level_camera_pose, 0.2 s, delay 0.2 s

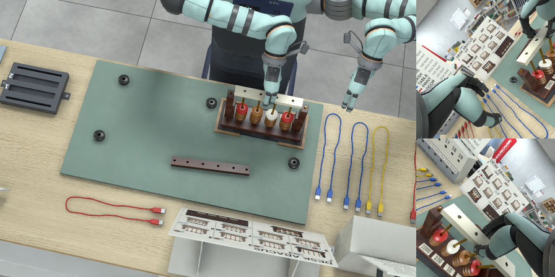R 222 1531 803, 0 100 0, -21 0 -98, 21, tips 13 22 104, 18 56 105, 3 56 105. L 436 1494 785, 0 100 0, 35 0 94, 49, tips 13 -8 104, 18 -70 105, 3 -70 105. Base. Camera 2583, 3 92 40, 100 -3 0
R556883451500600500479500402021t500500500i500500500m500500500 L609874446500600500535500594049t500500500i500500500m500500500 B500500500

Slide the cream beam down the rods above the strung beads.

R555886451501600500479500402006t501516495i500489497m500494498 L609874446500600500535500594050m500499501
